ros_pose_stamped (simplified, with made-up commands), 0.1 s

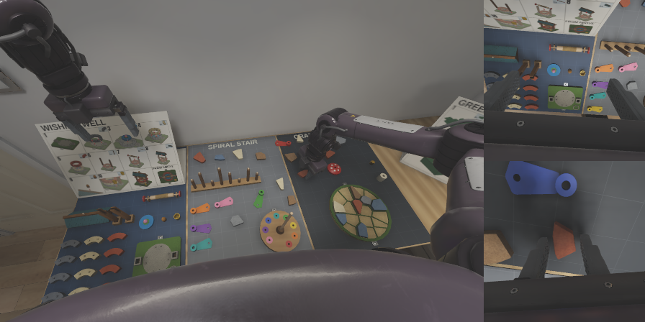R 487 -328 23, 0 0 -100, -96 -27 0, 39. L 498 279 345, 0 0 -100, 0 -100 0, 110. Base. Head -8 56. Camera 127 -10 705, 55 -8 -83, -14 -99 0
right_pose: {position: {x: 0.4870, y: -0.3277, z: 0.0234}, orientation: {x: 0.798, y: -0.603, z: -0.001, w: 0.001}}
right_gripper: {position: 0.0392}
left_pose: {position: {x: 0.4975, y: 0.2786, z: 0.3455}, orientation: {x: -1.000, y: 0.000, z: 0.001, w: 0.001}}
left_gripper: {position: 0.1100}
base: {forward: 0.0000, left: 0.0000, turn_left: 0.000}
head: {pan: -0.139, tilt: 0.977}

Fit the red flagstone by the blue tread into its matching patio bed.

right_pose: {position: {x: 0.4875, y: -0.3278, z: 0.0215}, orientation: {x: 0.798, y: -0.603, z: 0.000, w: 0.000}}
left_pose: {position: {x: 0.4969, y: 0.2787, z: 0.3457}, orientation: {x: -1.000, y: 0.000, z: 0.001, w: 0.000}}
base: {forward: -0.0001, left: 0.0001, turn_left: 0.000}
head: {pan: -0.140, tilt: 0.977}
